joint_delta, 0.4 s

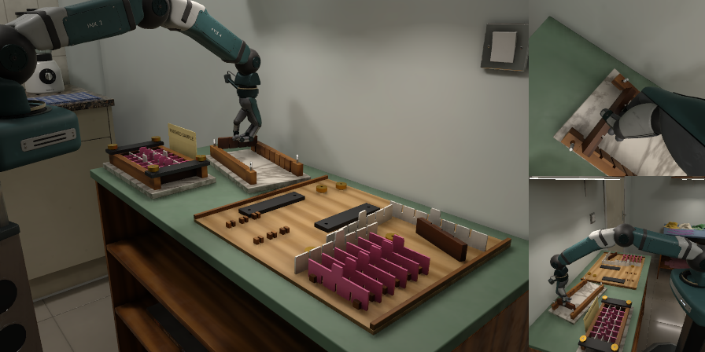R joints 11 68 52 61 23, 678 -89 895, -52 34 -79, 65 -44 -62, 0, tips 44 58 113, 19 43 117, 5 40 110. Torso joints 703. Base. Camera -439 -881 1254, 80 50 -33, 52 -85 -1

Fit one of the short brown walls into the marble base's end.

R499508495496502500t493503499i501497498m500500500 B500500500
